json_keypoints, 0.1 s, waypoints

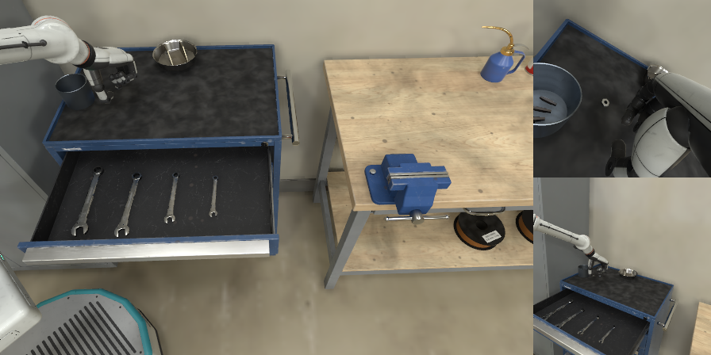R 689 242 148, -1 -2 -100, 87 49 -2, 15, tips 25 40 155, 25 92 157, 9 62 105, -14 57 93, -30 56 84. Camera 401 -651 839, 43 40 -81, 68 -73 0
{"arm": {"points": [690.0, 244.6, 268.4, 673.5, 233.7, 148.8, 704.1, 250.9, 148.1], "thumb": [24.6, 40.5, 154.8], "index": [24.6, 92.2, 156.6], "middle": [9.3, 61.7, 104.8], "ring": [-14.1, 57.3, 93.3], "little": [-30.1, 55.9, 84.4]}}

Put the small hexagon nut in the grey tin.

{"arm": {"points": [717.7, 284.4, 272.2, 703.4, 273.2, 152.2, 731.5, 295.4, 152.1], "thumb": [24.7, 40.1, 154.9], "index": [24.7, 92.1, 156.5], "middle": [9.3, 61.8, 104.5], "ring": [-14.2, 57.3, 93.5], "little": [-29.7, 56.0, 84.4]}}
